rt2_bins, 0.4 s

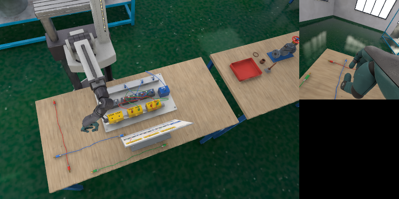R 626 -102 1050, 39 -14 -91, -12 -99 10, 3, tips 18 32 104, 18 63 105, 6 37 87, -9 32 78, -18 32 70. Base. Camera 1047 14 2276, -37 23 -90, 36 93 9

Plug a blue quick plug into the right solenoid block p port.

0 131 74 107 151 122 54 248 128 128 128 128 128 128 128 128 128 128 128 128 128 128 128 128 128 128
